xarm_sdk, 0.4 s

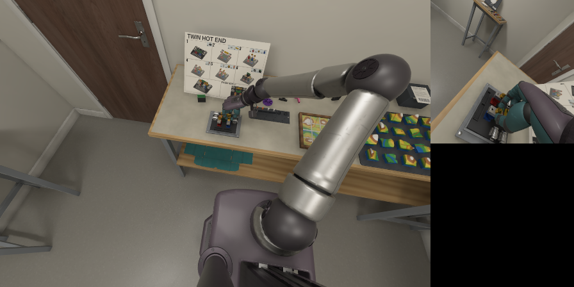R 521 168 87, 0 4 -100, 7 100 4, 4, tips 15 33 124, 16 59 126, 6 44 67, -10 41 59, -21 40 54. Base. Camera 7 163 791, 46 7 -88, 14 -99 0
arm.set_servo_cartesian([520.9, 168.1, 87.2, 177.9, 0.1, 176.2])
arm.set_gripper_position(34)
arm.move_thumb(14.8, 32.8, 124.1)
arm.move_index(15.7, 59.2, 125.6)
arm.move_middle(6.5, 44.0, 67.0)
arm.move_ring(-9.6, 41.0, 59.3)
arm.move_little(-21.5, 40.0, 53.8)
base.move(0.0, 0.0, 0.0)

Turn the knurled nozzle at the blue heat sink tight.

arm.set_servo_cartesian([520.9, 167.9, 87.3, 177.9, 0.1, 176.1])
arm.set_gripper_position(69)
arm.move_thumb(4.5, 31.2, 124.0)
arm.move_index(26.1, 60.6, 125.5)
arm.move_middle(6.5, 44.0, 71.7)
arm.move_ring(-9.6, 41.0, 62.3)
arm.move_little(-20.6, 38.9, 57.3)
base.move(0.0, 0.1, 0.0)
